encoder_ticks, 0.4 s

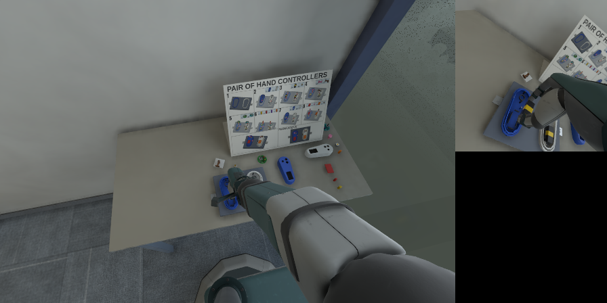R joints -92 24 129 -4 15, 18 461 91, -15 -9 -98, 16 98 -12, 21, tips 15 21 125, 15 70 126, 7 44 68. Torso joints 579. Base. Head 77 60. Camera -44 238 764, 11 48 -87, 98 -22 0
997,2323,3515,2001,2217,21,15,21,125,15,70,126,7,44,68,579,0,0,2048,2927,2733

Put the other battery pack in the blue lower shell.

981,2365,3501,2015,2134,6,16,26,124,15,65,125,7,44,68,579,0,0,2048,2927,2733
